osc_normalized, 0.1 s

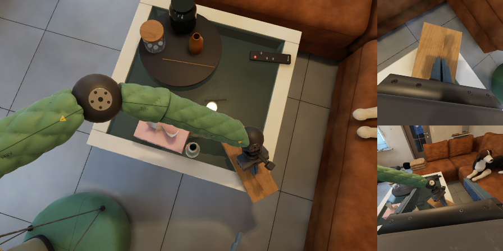R 785 -189 864, 78 59 -19, 61 -79 8, 110. L 944 -69 519, -3 -59 -81, -100 5 1, 2. Camera 717 62 1481, 9 16 -98, 88 -48 0

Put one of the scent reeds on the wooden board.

[0.000, 0.000, 0.000, 0.000, 0.000, 0.000, -1.00, 0.001, -0.003, -0.031, -0.003, -0.002, -0.003, 1.00]
